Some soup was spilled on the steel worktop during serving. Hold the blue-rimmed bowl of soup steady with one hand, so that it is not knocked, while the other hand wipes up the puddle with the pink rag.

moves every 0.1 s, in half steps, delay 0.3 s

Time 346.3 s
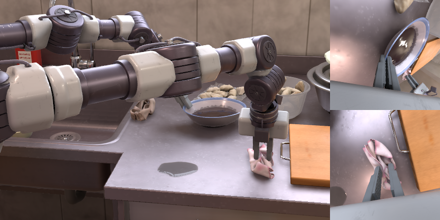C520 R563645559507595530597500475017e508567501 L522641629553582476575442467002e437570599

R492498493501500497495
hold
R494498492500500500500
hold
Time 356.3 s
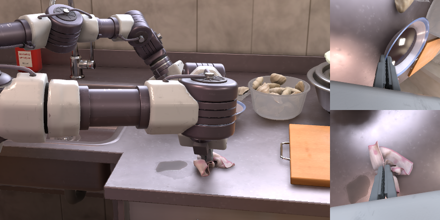C520 R530648563513586550597500475003e522573468 L521641629552582477575443467002e436569599

R432500497506498499500
R422500504506498499500
R412502511506500499500
R410502516508500498500
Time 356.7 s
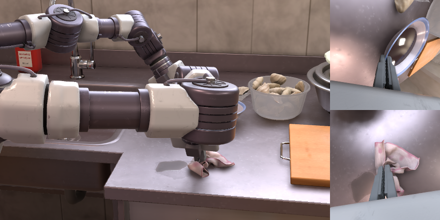C520 R524648563514584552597500474003e522575466 L522641629552582477575443467002e436569599

R415500521508500498500
R433500523
R458502523
R485502520
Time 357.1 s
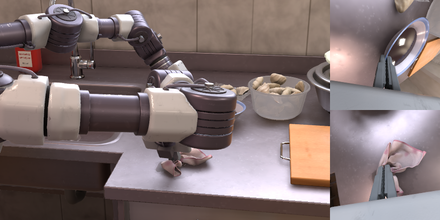C520 R508648565515581557597499475003e521578469 L521641628552582477575443467002e436570599

R503500516
R519500513
R535498508
R547498500
